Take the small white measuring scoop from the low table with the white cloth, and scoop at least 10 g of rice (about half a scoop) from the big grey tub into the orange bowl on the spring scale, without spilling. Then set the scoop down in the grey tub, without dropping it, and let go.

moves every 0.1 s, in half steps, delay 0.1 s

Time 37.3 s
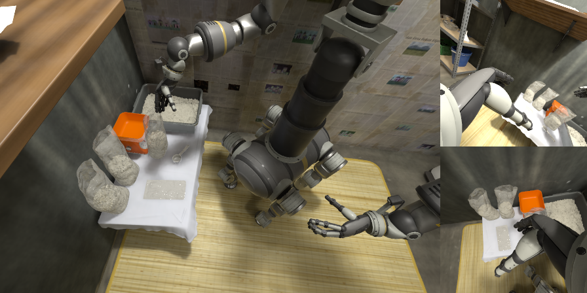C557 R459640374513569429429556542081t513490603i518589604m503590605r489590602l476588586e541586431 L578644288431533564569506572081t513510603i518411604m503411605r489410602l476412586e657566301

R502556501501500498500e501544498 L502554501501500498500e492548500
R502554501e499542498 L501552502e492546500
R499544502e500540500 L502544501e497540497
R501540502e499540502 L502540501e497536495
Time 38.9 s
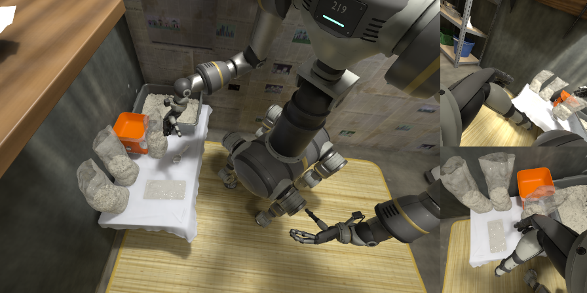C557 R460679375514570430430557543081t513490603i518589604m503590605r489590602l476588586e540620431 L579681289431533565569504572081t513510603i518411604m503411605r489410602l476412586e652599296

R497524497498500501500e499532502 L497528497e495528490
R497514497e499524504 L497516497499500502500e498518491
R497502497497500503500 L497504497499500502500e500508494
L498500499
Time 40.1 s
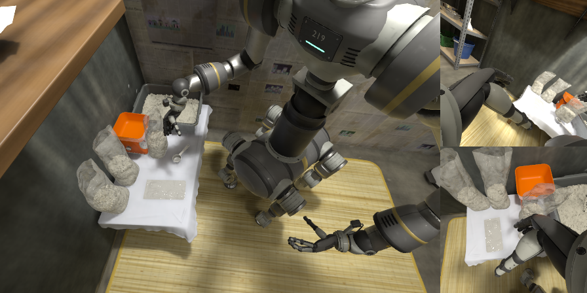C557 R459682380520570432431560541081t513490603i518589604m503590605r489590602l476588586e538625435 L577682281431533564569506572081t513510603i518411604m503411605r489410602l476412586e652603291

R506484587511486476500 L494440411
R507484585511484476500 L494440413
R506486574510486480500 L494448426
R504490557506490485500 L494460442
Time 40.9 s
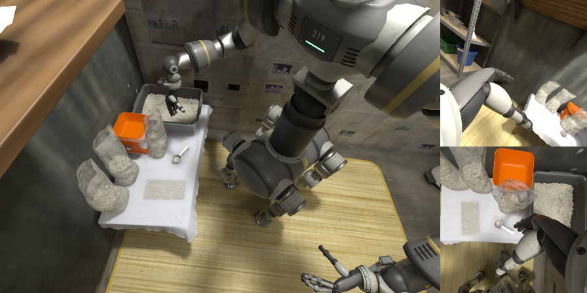C557 R462677405544570443440569539081t513490603i518589604m503590605r489590602l476588586e529614452 L576665257431533564569506572081t513510603i518411604m503411605r489410602l476412586e652590276

R500502500
hold
hold
R502510501501500498500 L502508501
R504522501e498512499 L504522501501500498500e494512492
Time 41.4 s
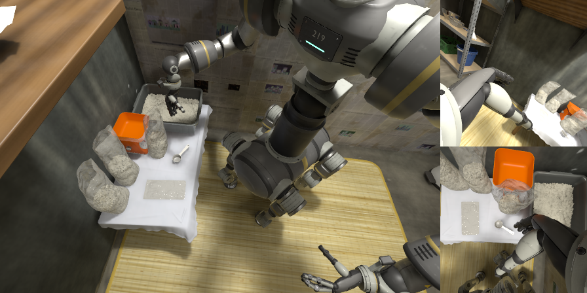C557 R462677405544570443440569539081t513490603i518589604m503590605r489590602l476588586e529614452 L576665257431533564569506572081t513510603i518411604m503411605r489410602l476412586e652590276

R505534504502500499500e501522498 L503536503e490520485
R503544503502500499500e501528496 L501546502502500499500e487526482
R499550502e498530493 L500548500e482534482
R504556501501500498500e496532491 L503554503501500498500e481540486
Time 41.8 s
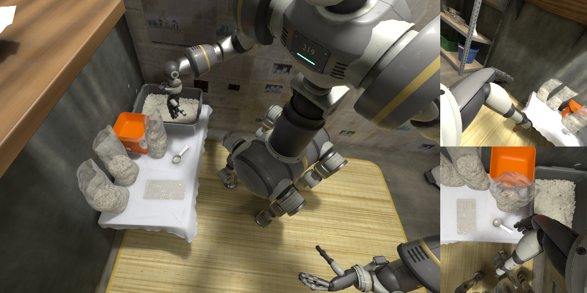C557 R463684406545570444441570540081t513490603i518589604m503590605r489590602l476588586e529618451 L576672258431533565569504572081t513510603i518411604m503411605r489410602l476412586e650594273

R502550501e496528493 L502552501e485538487
R500542500e497526495 L500542500e485532485
R501540502e499526496 L500540500e485532485
R500540500e499526496 L500540500e485532485
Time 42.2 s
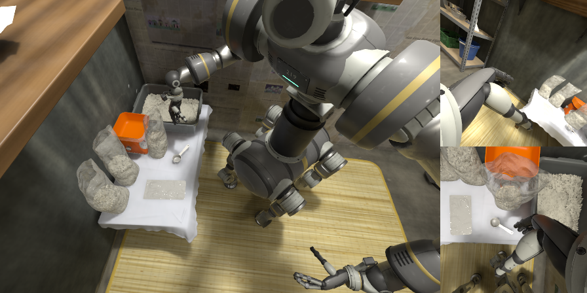C557 R463695406545570445441570541081t513490603i518589604m503590605r489590602l476588586e528624450 L577683258431534565569503572081t513510603i518411604m503411605r489410602l476412586e646602270

R500542500e497526495 L500542500e485534485
R500540500e497526495 L500540500e485534485
R500542500e498526493 L500542500e485538487
R499538498e495524494 L500538500e486534490
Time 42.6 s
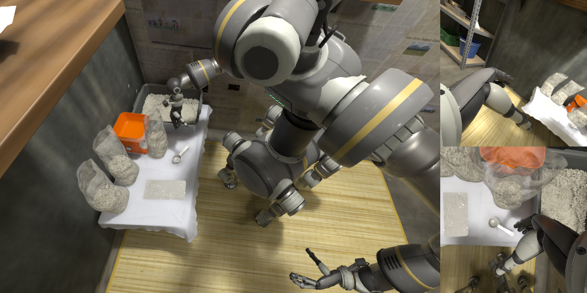C557 R463704406545570445441570541081t513490603i518589604m503590605r489590602l476588586e528630448 L577692258432534565569503572081t513510603i518411604m503411605r489410602l476412586e643609267

R498536499e495522494 L500536500e488534492
R498532499499500502500e497520495 L498532499499500502500e490530493
R500532500e499520496 L498532499e490530491
R499534498e497522497 L498534499e490532491
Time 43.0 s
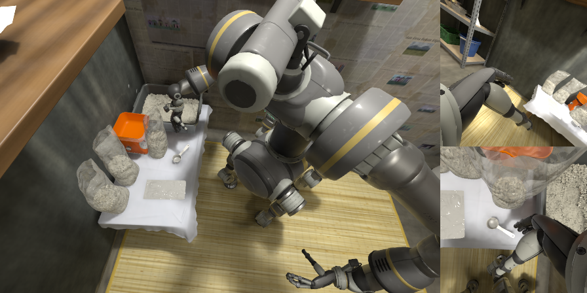C557 R463712406545570445441570540081t513490603i518589604m503590605r489590602l476588586e527635447 L577700258431533565569504572081t513510603i518411604m503411605r489410602l476412586e641616265

R495538496498500501500e493526496 L497536497499500502500e490534491
R495534496e494524498 L497534497e491532489
R497524497499500502500e496518499 L497524497498500501500e493524490
R497512497499500502500e498510499 L495512496498500501500e496512493
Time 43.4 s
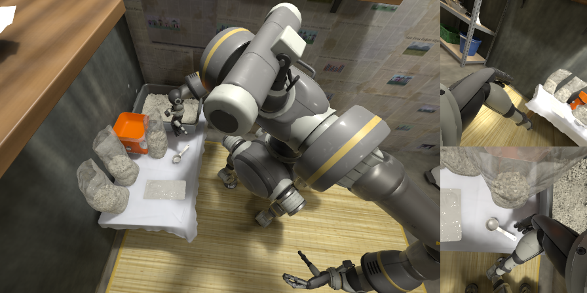C557 R462720405544570444440570540081t513490603i518589604m503590605r489590602l476588586e525640446 L576707258431533565569505572081t513510603i518411604m503411605r489410602l476412586e639623263

R497502497e498504499
hold
hold
hold
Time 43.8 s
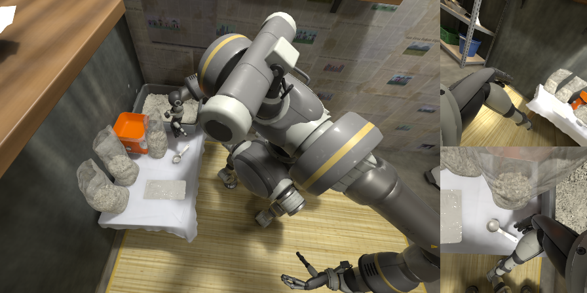C557 R462720405544570444440569539081t513490603i518589604m503590605r489590602l476588586e525641446 L575709257431533564569506572081t513510603i518411604m503411605r489410602l476412586e638625262

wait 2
Ri501500500r500491501l500498501
Rm501500500r500464495l502480506
Ri502500500m502500500r502446473l505455497
Rr502455456l506448474
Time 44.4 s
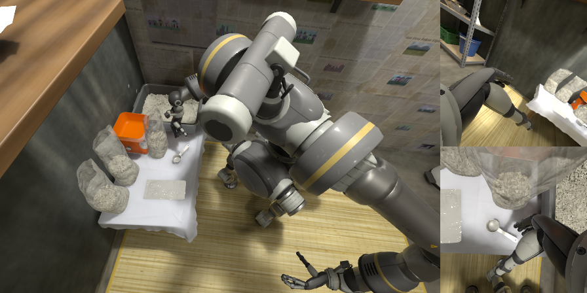C557 R462721405544570444440569539081t513490603i518589604m503590605r489578603l477583588e525641446 L576709257431533564569506572081t513510603i518411604m503411605r489410602l476412586e638625262

Rl504465460
hold
Rl500499487
Ri500498501r500501495l500501495
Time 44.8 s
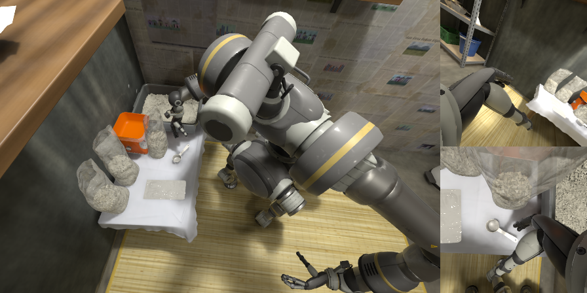C557 R462721405544570444440569539081t513489603i520589604m505590605r491533560l482532555e525641446 L576709257431533564569506572081t513510603i518411604m503411605r489410602l476412586e638625262

R506500502498500501500t500503501i500494501m500496500
R512496503493496504500t500507501i500490501m500493500
R510488488494492507500t500510501i500489500m500490500
R498480462500490508500t500511501i500489500m500489500
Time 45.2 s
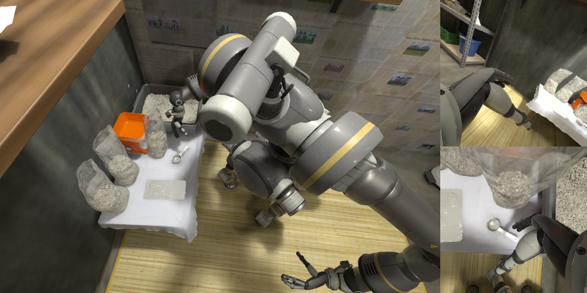C557 R463720405544569442438570537080t513492604i520583606m505586605r491534556l482533550e527640447 L576709257431533564569506572081t513510603i518411604m503411605r489410602l476412586e638625262

R481500478505494506500t500511500i500490500m500489500
R467534528504502499500t500511500i500489500m500489500
R465562557502508494500t500510500i500489500m500489500
R472576552500508494500t500511500i500489500m500488500
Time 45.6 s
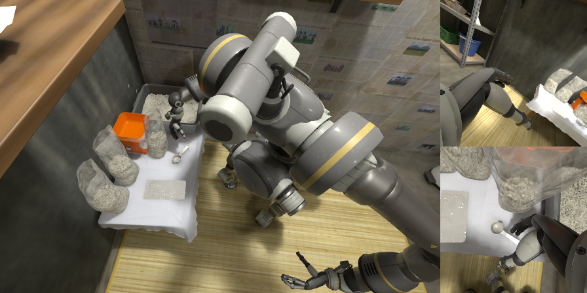C557 R460722404543571445435567536053t513505605i520569606m505573605r491534555l482533550e524642446 L576709257431533564569506572081t513510603i518411604m503411605r489410602l476412586e638625262

R487578532499506496500t500511500i500495500m500488500
R502570507501504498500t500510500i500495500m500495500
R508552494t500503500i500496500m500495500
R509534492t500503500m500497500
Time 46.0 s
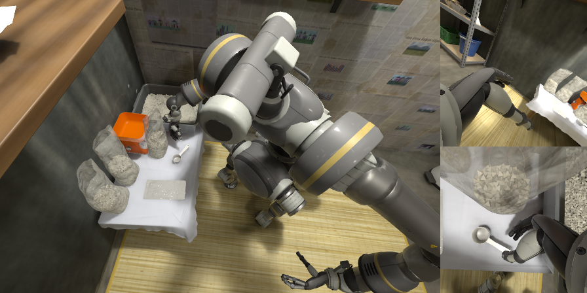C557 R456737410543569443439570538030t513518605i520560606m505560605r491534555l482533550e518649442 L576709257431533564569506572081t513510603i518411604m503411605r489410602l476412586e638625262

R504520493t500505499i500497499m500496499
R503508497t501518495i499492498m500491497r500500498l501500498
Rt500502500i500499500m500499500r500499500l501500500
Ri500502501r500500501
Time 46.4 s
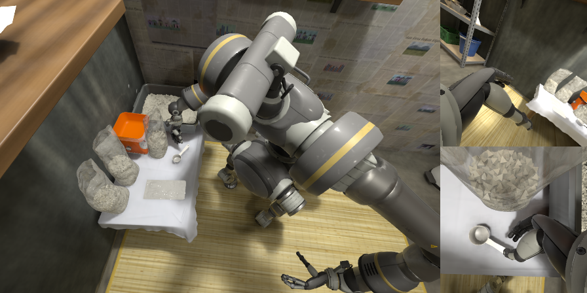C557 R458742409543570443439569539018t513525604i519555605m505555604r491534555l482533550e518651440 L576709257431533564569506572081t513510603i518411604m503411605r489410602l476412586e638625262

Rm500504502r500500501l500500501
hold
Rt500498500m500501500
hold
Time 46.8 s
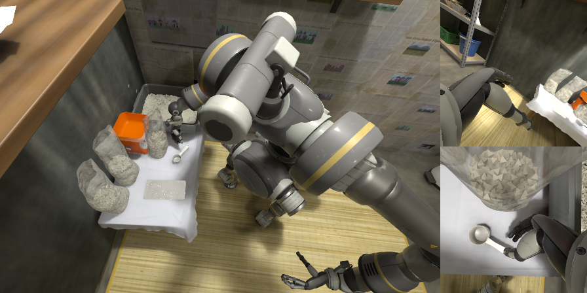C557 R458742409543570443439569539021t513523605i519556606m505556605r492534556l482533550e518651440 L576709257431533564569506572081t513510603i518411604m503411605r489410602l476412586e638625262

hold
hold
hold
R506512495501500498500
